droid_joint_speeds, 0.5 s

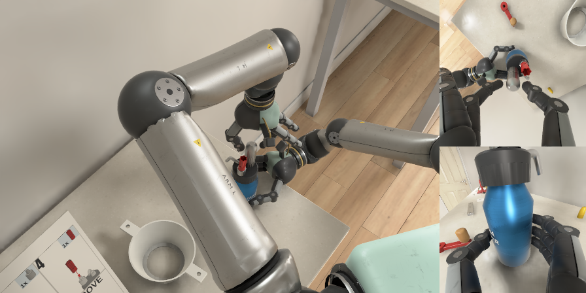R joints 57 12 -90 48 -31 62 120, 529 125 53, -29 95 -9, 96 29 0, 63, tips 0 -43 144, 23 37 146, 0 38 146, -23 38 146. L joints 120 24 -117 101 -71 24 68, 534 120 230, 0 -1 -100, 12 99 -1, 33, tips 0 26 145, 23 -101 130, 0 -25 147, -23 -103 129. Torso joints 802. Base. Camera -87 417 1139, 56 -20 -80, -28 -96 4

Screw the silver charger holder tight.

[0.00, 0.00, 0.00, 0.00, 0.00, 0.00, 0.00, 0.62, 0.000, 0.000, 0.000, 0.000, 0.000, 0.000, 0.000, 0.000, 0.000, 0.000, 0.000, 0.000, 0.00, 0.00, 0.00, 0.00, 0.00, 0.00, 0.01, 0.83, 0.000, -0.011, 0.000, 0.000, -0.002, -0.001, 0.000, 0.016, 0.000, 0.000, 0.000, 0.000, 0.000, 0.000, 0.000, 0.000]
